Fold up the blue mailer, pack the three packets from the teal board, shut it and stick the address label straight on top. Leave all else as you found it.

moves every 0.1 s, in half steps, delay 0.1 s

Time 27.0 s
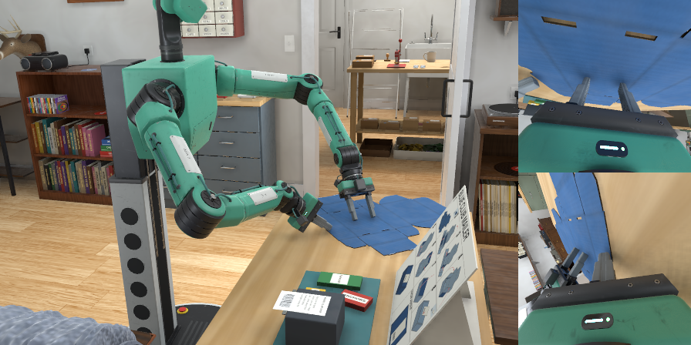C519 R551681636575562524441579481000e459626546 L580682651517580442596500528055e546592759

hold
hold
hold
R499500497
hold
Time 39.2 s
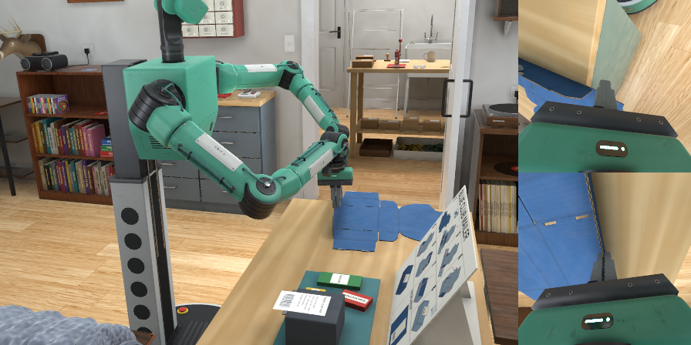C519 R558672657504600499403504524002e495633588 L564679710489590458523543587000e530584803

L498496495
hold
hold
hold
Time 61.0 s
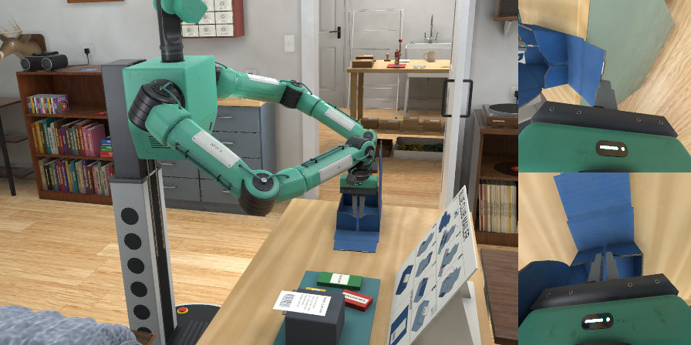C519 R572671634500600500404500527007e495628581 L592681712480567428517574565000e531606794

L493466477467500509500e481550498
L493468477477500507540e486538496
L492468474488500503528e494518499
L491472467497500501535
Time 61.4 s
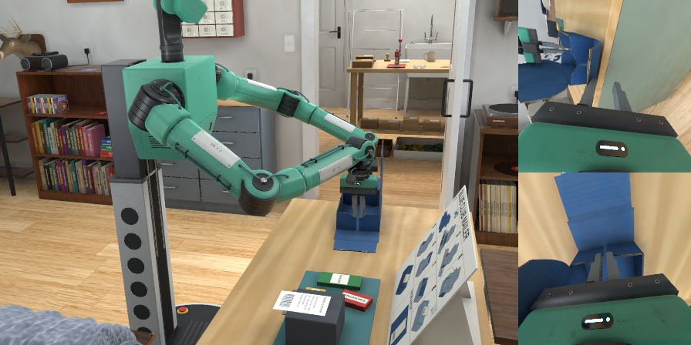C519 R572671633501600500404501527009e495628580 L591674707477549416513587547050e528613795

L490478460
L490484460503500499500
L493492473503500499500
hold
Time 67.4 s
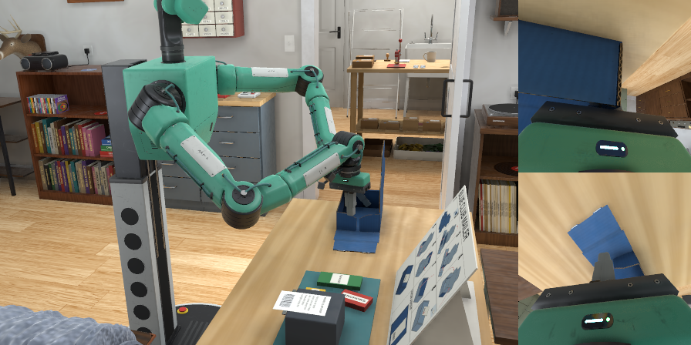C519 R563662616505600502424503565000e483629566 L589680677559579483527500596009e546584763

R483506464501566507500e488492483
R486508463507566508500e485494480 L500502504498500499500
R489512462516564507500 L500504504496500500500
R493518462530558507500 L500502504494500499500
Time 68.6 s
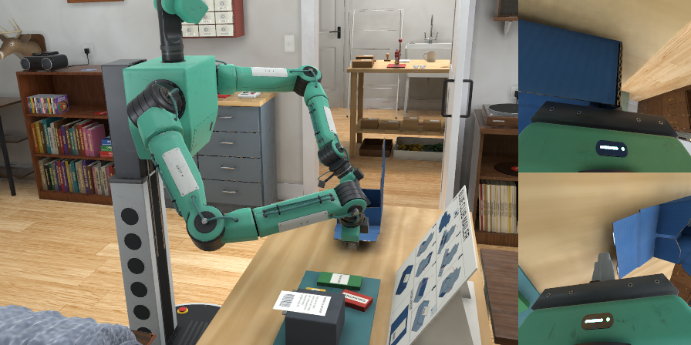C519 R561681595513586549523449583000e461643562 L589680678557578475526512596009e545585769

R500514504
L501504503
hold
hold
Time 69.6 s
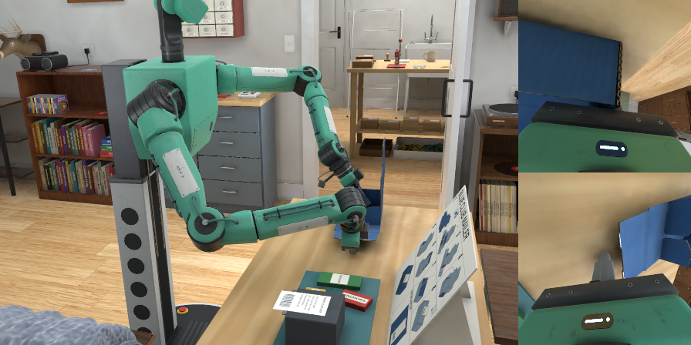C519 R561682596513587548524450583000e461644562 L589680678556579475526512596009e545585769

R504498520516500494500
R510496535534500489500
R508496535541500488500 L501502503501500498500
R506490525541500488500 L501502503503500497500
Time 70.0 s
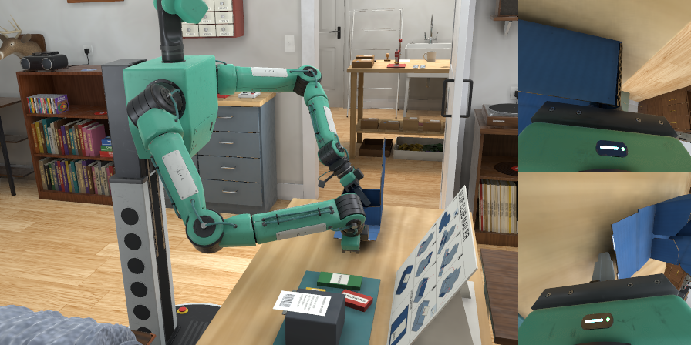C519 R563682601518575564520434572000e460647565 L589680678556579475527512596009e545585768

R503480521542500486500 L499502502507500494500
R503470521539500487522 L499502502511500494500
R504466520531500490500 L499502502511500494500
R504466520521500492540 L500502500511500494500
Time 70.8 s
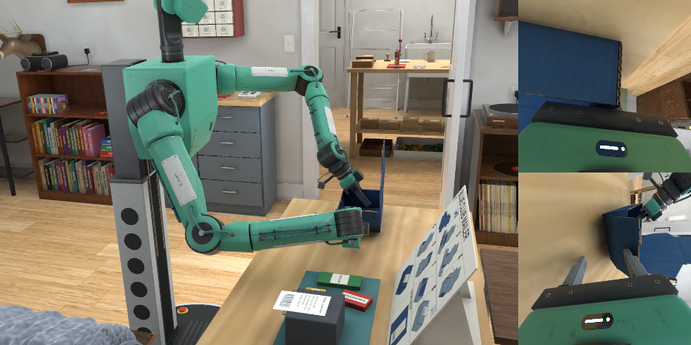C519 R565671611524549584513413547077e460652572 L589681677559579483527501596009e546584763

R506492525 L504512500
hold
R501500503
hold
R500500504498500499514
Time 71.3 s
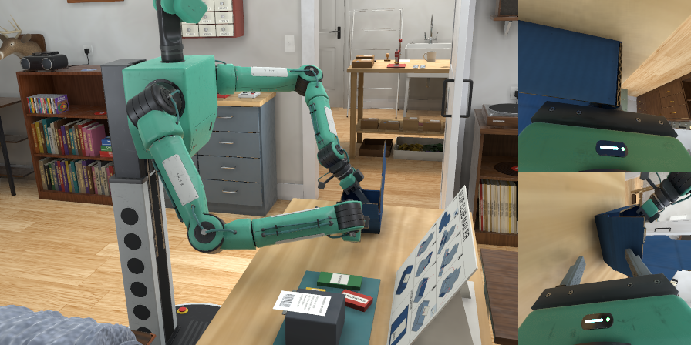C519 R566670614524549584513413547077e461652573 L589681677558579483528500596009e546584763

R505502518
R510504535
R515502549
R515498553499500502492
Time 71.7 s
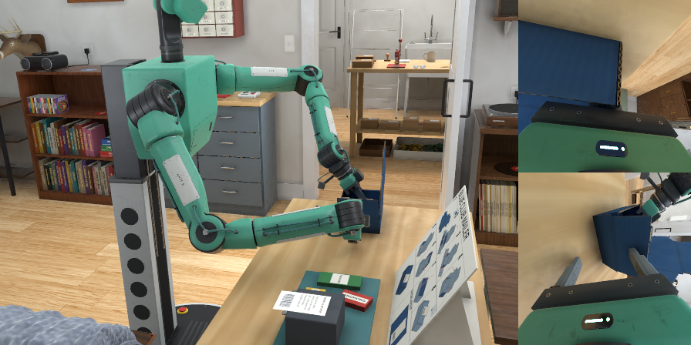C519 R567670617524550583513413548091e461653574 L589681677558579483528500596009e546584763

R512492545
R509486537495500502472
R508482530482500501500
R508484530470500499487
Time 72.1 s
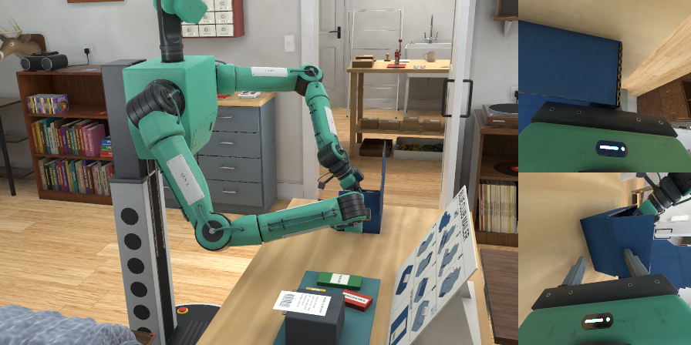C519 R570668628523552582514415551063e466653578 L589681677559579483528500596009e546584763

R511492529461502500500
R512506527453502501500
R513512524449504497500
R515518520446506493500
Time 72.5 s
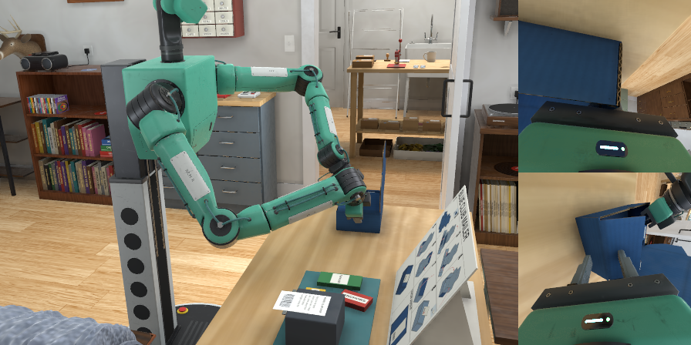C519 R572667633525574562514434574050e471648576 L589681677559579483528500596009e546584763

R516522514447508491500
R515524507450510488494
R511524496453512483500
R509524491454512479491
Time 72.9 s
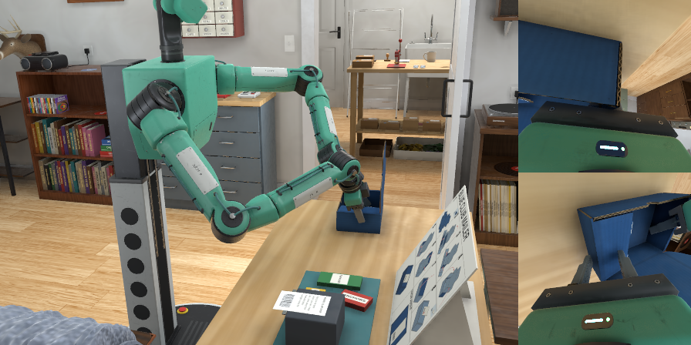C519 R575672635535589529515464592044e476646578 L589681677559579483528500596009e546584762

R506522487457514478500
R506522487457516478490
R505518489461518480500
R505514494469516481482
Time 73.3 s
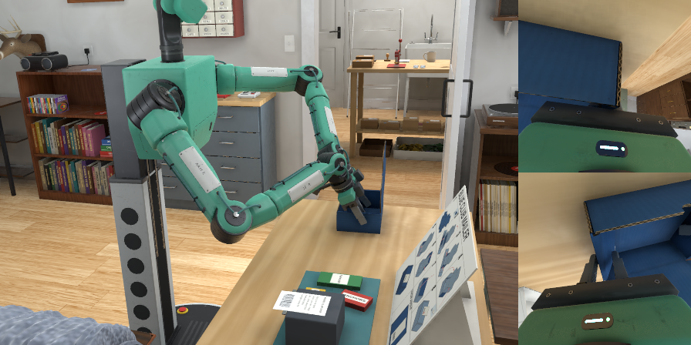C519 R577675633551586497521491597026e476648580 L589681677559579483527500596009e546584762

R501508494481510485500
R497506497490502489500e495502496
R497506497494500493500
hold
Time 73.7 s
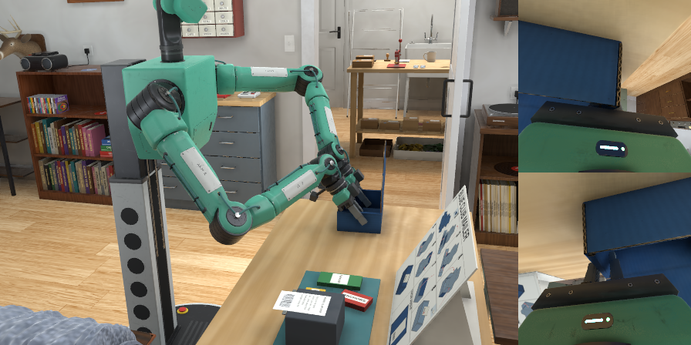C519 R577675632560578484527499596014e474649580 L590681677559579483527500596009e546584762

R499508502497500501500
R499508502 L503512499498500495500
hold
R499508502497500501495
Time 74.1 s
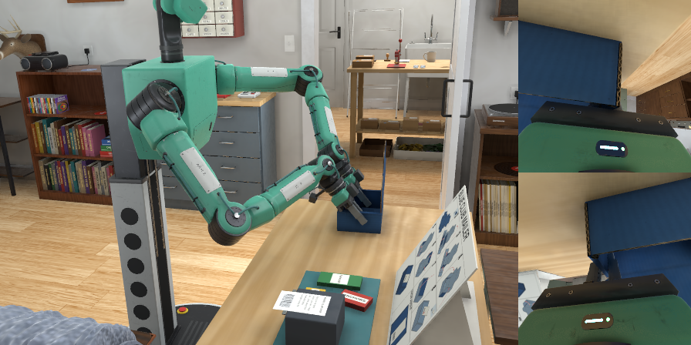C519 R577675632561577484527499596012e474649580 L590681677559579484527500596009e546584762

hold
hold
R501520503
R503532499501500503500
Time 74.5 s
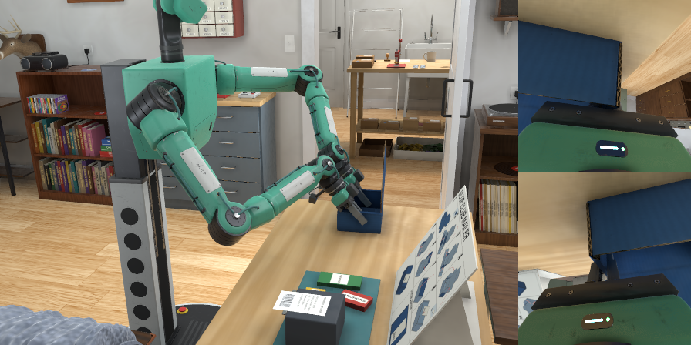C519 R577675631562577483527500596009e474649580 L590681678559579484527500596009e546584762

R503542499
R505552498
R506560496
R505550498
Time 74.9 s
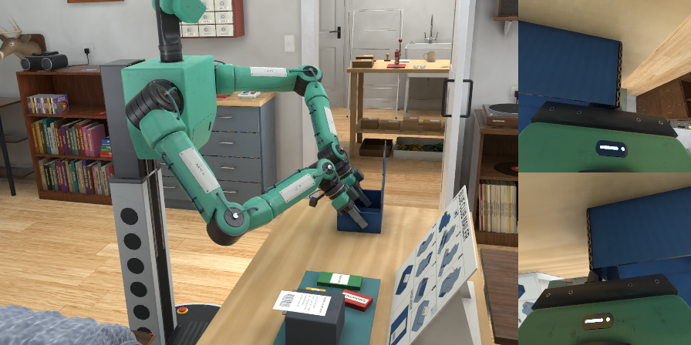C519 R578680631561577483527500596009e473650581 L590681678559579484527500596009e546584762

R503540499
R503540499
hold
hold
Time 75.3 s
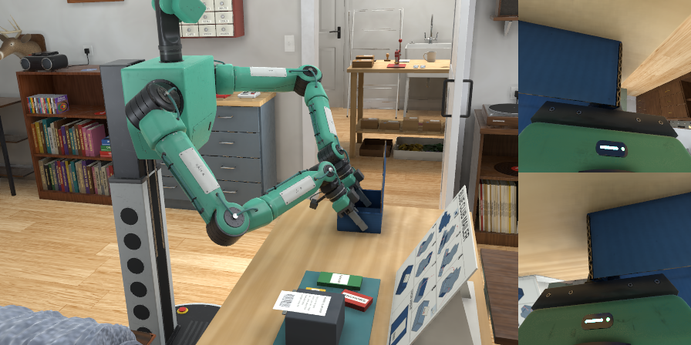C519 R578680631561578483527500596009e473650581 L590681678559579484527500596009e546585762

R497520501500500500521 L498506499498500495521
R490502502 L494498499
R482488505502500501500 L486488502499500497500e500490504
R474472508502500501500 L475474506500500500500
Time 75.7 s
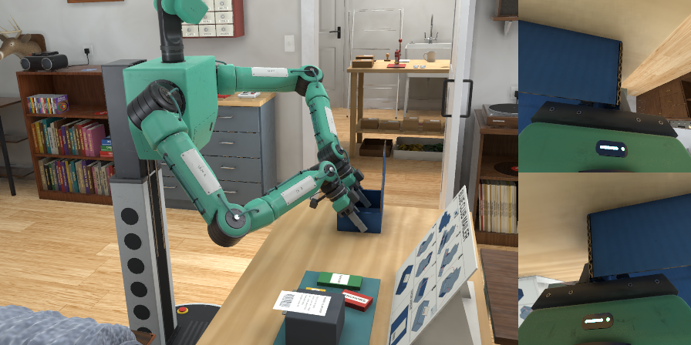C519 R577680632559579484526500596030e473650580 L589680678559579483527500596030e546583763

R465450510502500505500e506486492 L466450511502500505500
R458434510501496512540 L462432516504504511500
R459432499494474513540 L471416526500530509500
R462438487487448509521 L480412539497556503500
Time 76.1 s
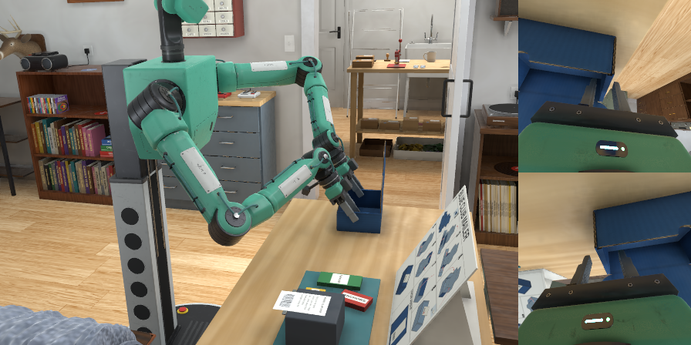C519 R570670633555582486523501597062e474648578 L582669680554582482531500595030e546576767

R464452473481436507500 L496422547494572499500e459442615
R469466462481436507500 L507442543494574499500
R478482461484448506500 L515462531494558499500
R488492468489464504500 L516476518496540498500
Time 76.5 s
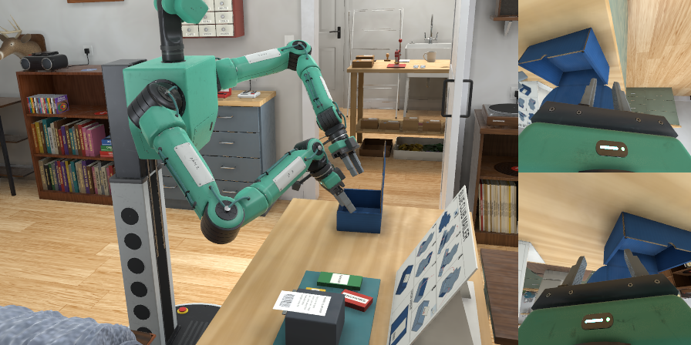C519 R563661627554584499480514597072e470639563 L582655689538581455572504569030e538562787

R491500472492474503500 L513486515498532499500e494460493
R491498472494476504500 L513484515496528498500e494484504
R490496474493474501500 L510484516496528498500e490526531
R489496471492470503500 L512484517496534498500e488580556
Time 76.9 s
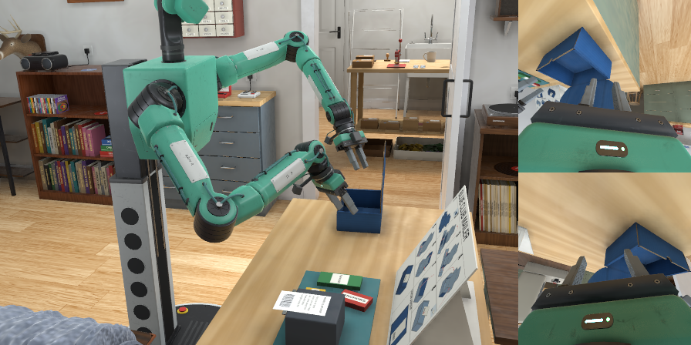C519 R561660620552585506458520588072e465632554 L586651692527579445587504548030e535556791

R489498466489466504500 L513484519496540500500e485612561
R489500462489462504500 L516482523496544500500e486612546
R485502456488458503500e488484483 L524480520496550498500e494594517
R483500442485448504500e474454460 L541470512495562498500e515572476
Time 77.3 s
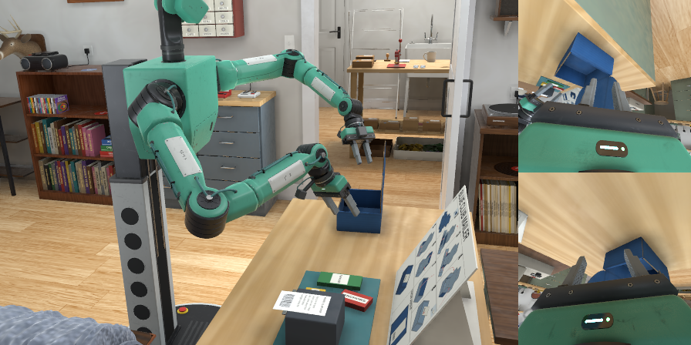C519 R559660612547588512434525571072e461626547 L590647697508578437598505518030e531576802

R480500434482438505500 L558464493492568499500e539550428
R480498427481434507500 L575462466492560499500e558532381
R479504431481434507500 L569472454495544498500e553520375
R479500429480434506500 L536484470499522497500
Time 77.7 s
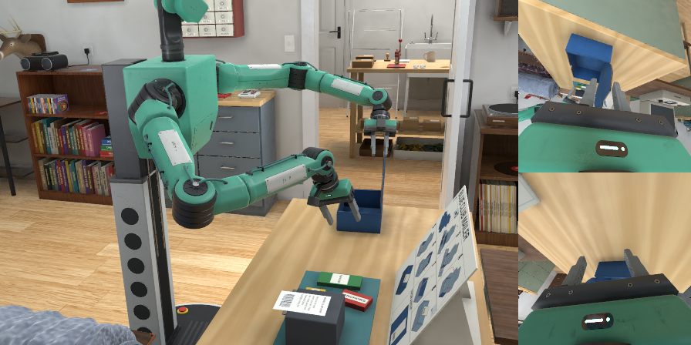C519 R556661597535592520409528530072e455614539 L605640692481574435597504476030e541584783

R479498431480432506500
R477496435480432506500 L496496505501500498500
R479496435480434506500
R480500432480434506500
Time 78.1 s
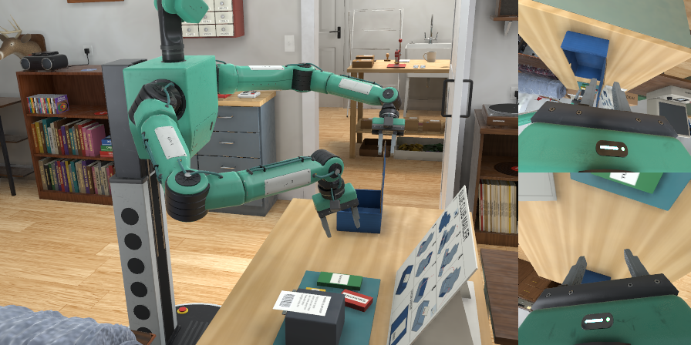C519 R552661584522595520405526485072e453610536 L606639691480574436596503473030e542584780

R481502430480432506500
R479502431480432506500
R479498431480434506500
R478500433480434506500
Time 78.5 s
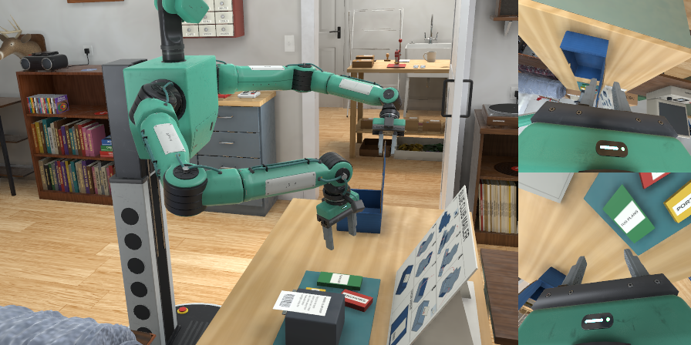C519 R548661567508599513427515434072e453604534 L606640691480574436596503473030e542584780

R480508438480434506500
R484526449480434506500
R489534462482442505500
R495520482490468502500
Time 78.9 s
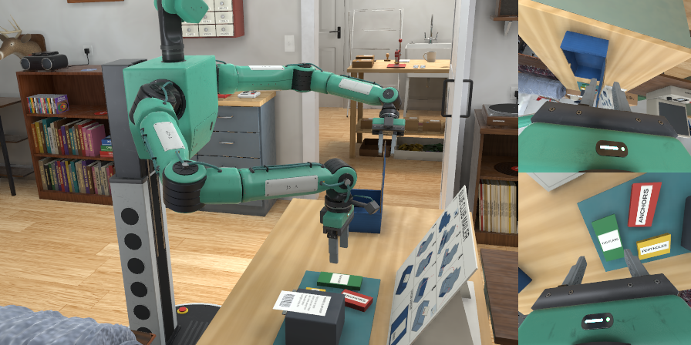C519 R545666556500600502464502407072e453603534 L606640691480574436596503473030e542584780

hold
hold
hold
hold
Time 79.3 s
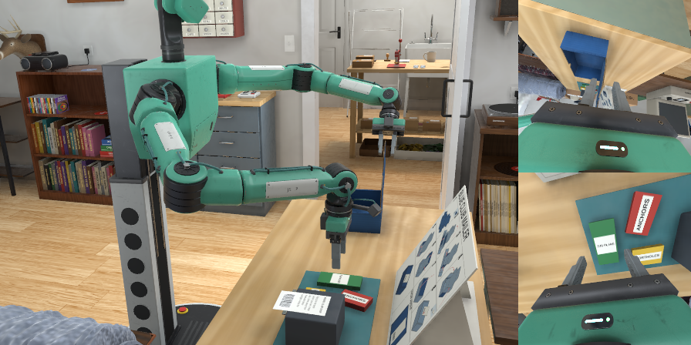C519 R545667555500600500468500405072e453603534 L606640691480574436596503473030e542584780

hold
L497500503
hold
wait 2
R499526497
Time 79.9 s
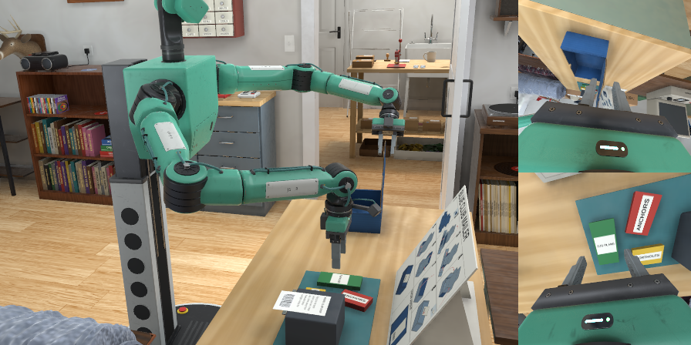C519 R545667555500600500468500405072e453603534 L606640691480574436596503473030e542584780

R502552495
R502556496
R501544498
R498538499
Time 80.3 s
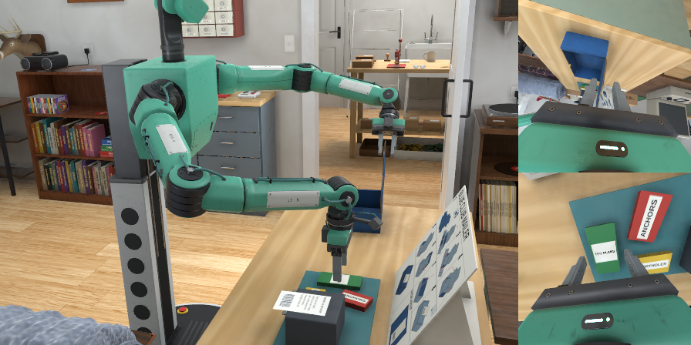C519 R546678554500600500468500405072e454607535 L606640691480574436596503473030e542584780

R497532501 L497496503
R497518501e509504504
R497506501
hold
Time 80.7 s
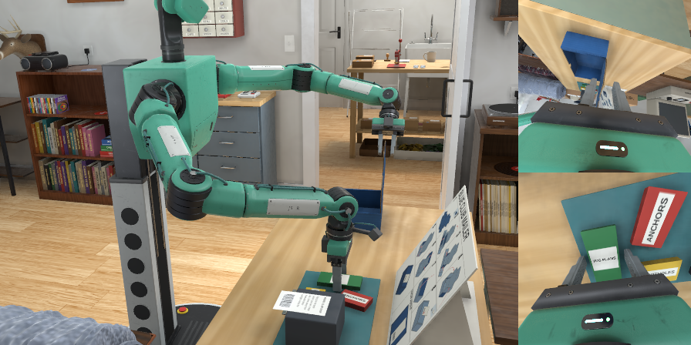C519 R546683554500600500468500405072e454608536 L606640691480574436596503473030e542584780

R499496502500498500468
hold
hold
hold
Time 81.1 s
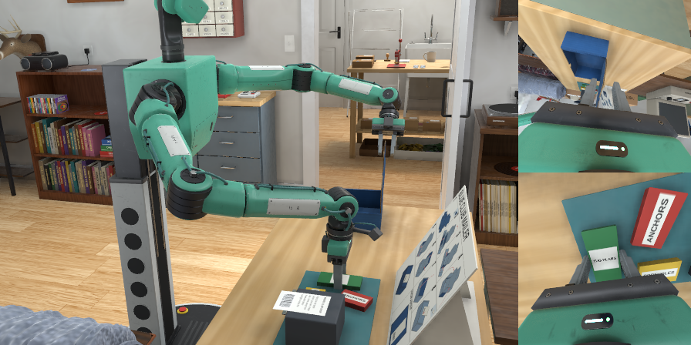C519 R546682554500600500469500405054e455608536 L606640691480574436596503473030e542584780

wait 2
R497460501498502499500
R500422504498506499500
R506400525500518500500
R514406552502530501500
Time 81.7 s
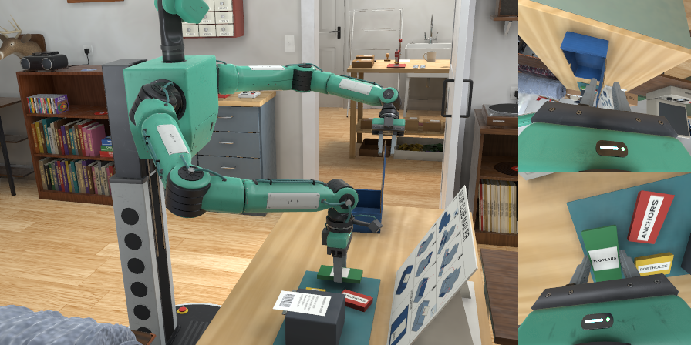C519 R546672555501600500466500406053e454604535 L606640691480574436596503473030e542584780

R526440589502542501500
R535478617501550503500
R540498630499552502500e580522545 L499500502
R542500631500552500500
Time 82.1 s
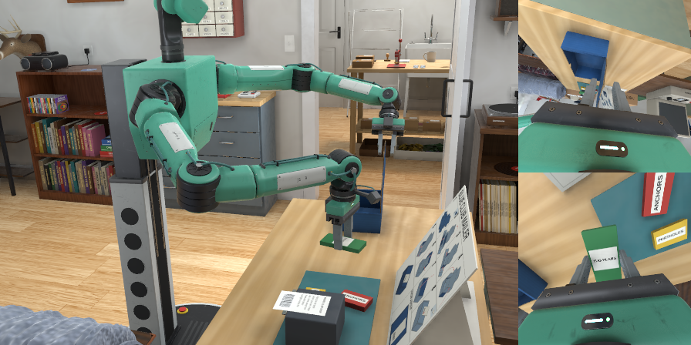C519 R551662571500600500442500419053e462606538 L606640691480574436596503473030e542584780

R540500630500554500500
R538500629502554501500
R540500630501552498500
R540500630501552498500
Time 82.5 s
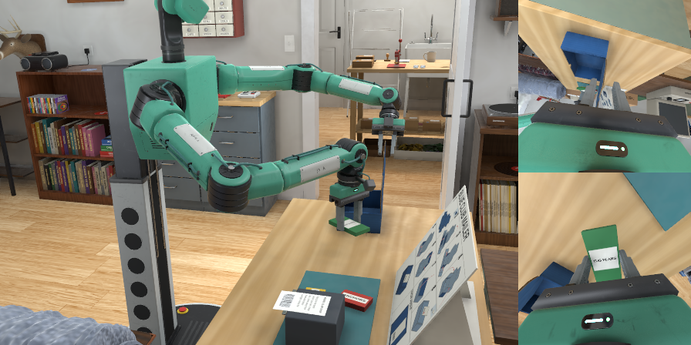C519 R560662602499600500412500452053e482612554 L606640691480574436596503473030e542584780

R538500629500554500500
R539500627500554500500
R539500627500552500500
R539500627501552498500
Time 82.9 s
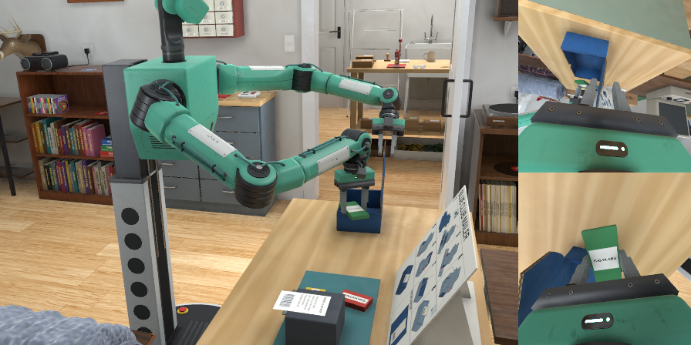C519 R569663630500600500401500489053e497617574 L606640691480574436596503473030e542584780

R541500628501554498500
R537500618501550498500e552498607
R522498573500532500500
R506498525
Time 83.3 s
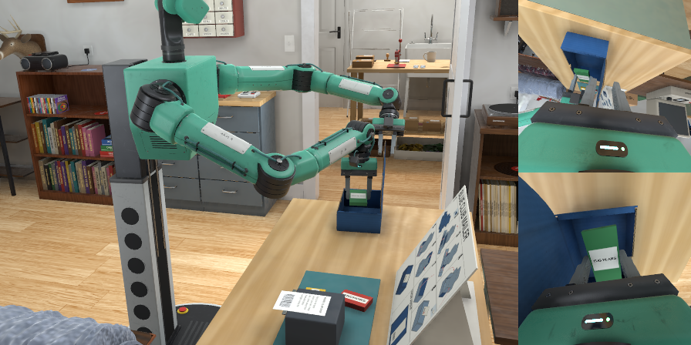C519 R576663654500600500402500522053e506618591 L606640692480574436596503473030e542584780

hold
R496498494
hold
hold
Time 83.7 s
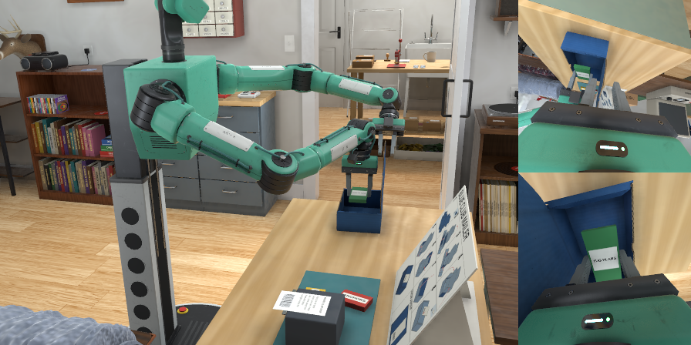C519 R577663657500600500404500527053e507618594 L606640691480574436596503473030e542584780

hold
R497496497
hold
hold
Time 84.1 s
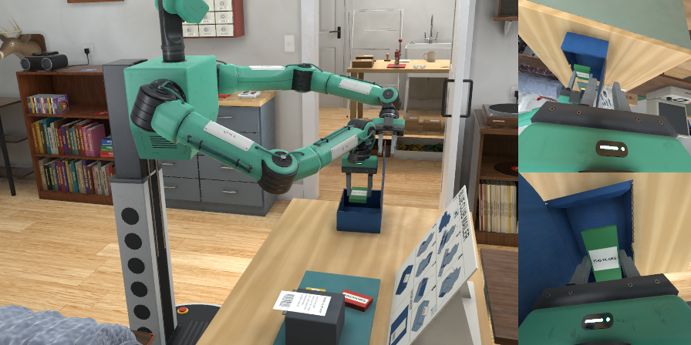C519 R577663657500600500404500527053e507618594 L606640692480574436596503473030e542584780

R496498498
hold
R496516498
R496550498
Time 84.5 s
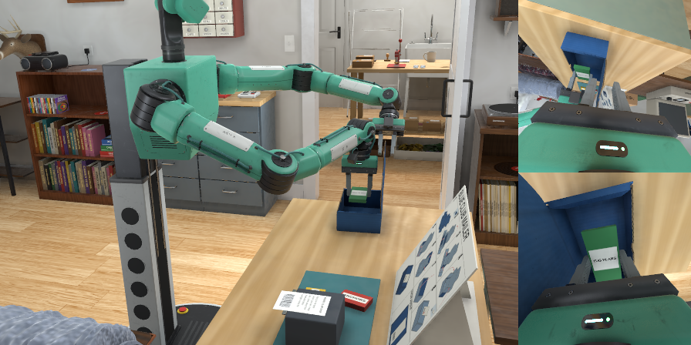C519 R577663657500600500404500527053e507618594 L606640692480574436596503473030e542584780

R498574499
R498580499
R496566498
R496544498
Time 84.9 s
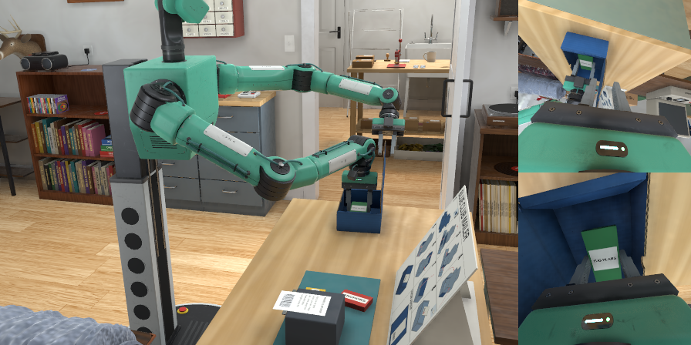C519 R576680657499600500404499527053e504625597 L606640692480574436596503473030e542584780

R499520497501500498512
R497508497
hold
hold
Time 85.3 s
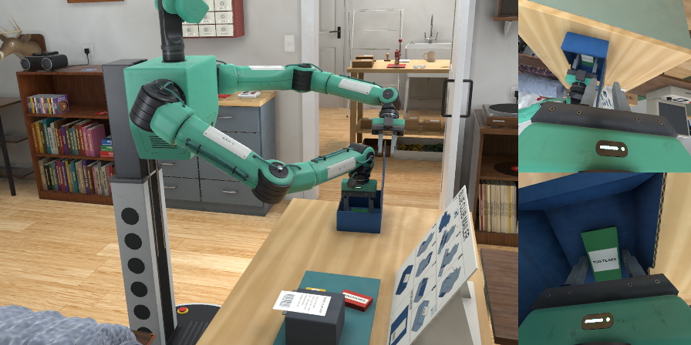C519 R576683657500600500404500527065e503626597 L606640692480574436596503473030e542584780

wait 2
R498458499
R496416498
R493392486500502500500
R484398467500506500500
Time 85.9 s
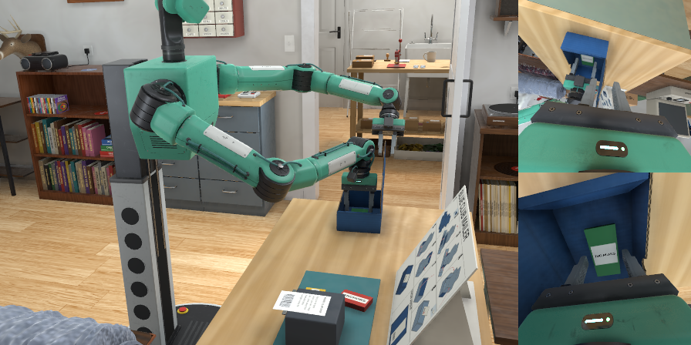C519 R576672656500600500404500527065e505621594 L606640692480574436596503473030e542584780

R472430430500512500500e485478436
R459470398500518500500e462494415
R452492379500520500500
R451496377502522501500
